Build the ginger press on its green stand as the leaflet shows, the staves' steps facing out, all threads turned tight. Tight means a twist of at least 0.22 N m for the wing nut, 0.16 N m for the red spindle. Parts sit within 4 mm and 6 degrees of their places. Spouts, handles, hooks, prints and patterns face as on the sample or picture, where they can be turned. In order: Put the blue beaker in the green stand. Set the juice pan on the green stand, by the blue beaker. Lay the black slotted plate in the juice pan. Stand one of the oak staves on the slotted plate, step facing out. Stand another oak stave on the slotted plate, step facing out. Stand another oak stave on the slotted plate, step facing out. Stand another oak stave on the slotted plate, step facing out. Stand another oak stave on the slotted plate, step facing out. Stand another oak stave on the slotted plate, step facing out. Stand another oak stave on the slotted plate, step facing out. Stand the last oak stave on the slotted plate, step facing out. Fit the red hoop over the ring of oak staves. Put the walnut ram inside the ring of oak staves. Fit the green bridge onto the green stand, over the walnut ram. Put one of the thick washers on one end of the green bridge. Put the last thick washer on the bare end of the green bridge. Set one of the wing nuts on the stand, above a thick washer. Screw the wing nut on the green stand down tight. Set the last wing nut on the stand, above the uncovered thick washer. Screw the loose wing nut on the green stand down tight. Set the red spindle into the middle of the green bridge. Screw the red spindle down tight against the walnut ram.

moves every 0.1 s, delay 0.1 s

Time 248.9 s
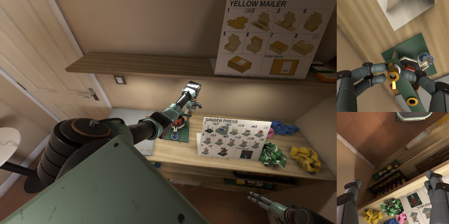C548 R614666254517597519425500566126t500425646i512574647m488574647e557630181 L542659391505600505436507424035t500528630i512477631m488477631e492604324 E541548

hold
Li500497502
hold
hold
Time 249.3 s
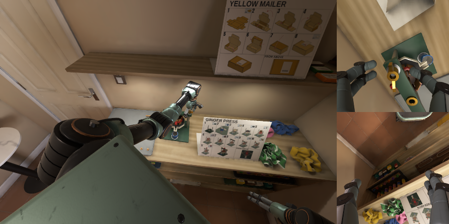C548 R614666254517597519425500566126t500425646i512574647m488574647e557630181 L542659392505600505436507424064t500541640i512460641m488460641e492604324 E541548

hold
hold
hold
L499494498498500502500
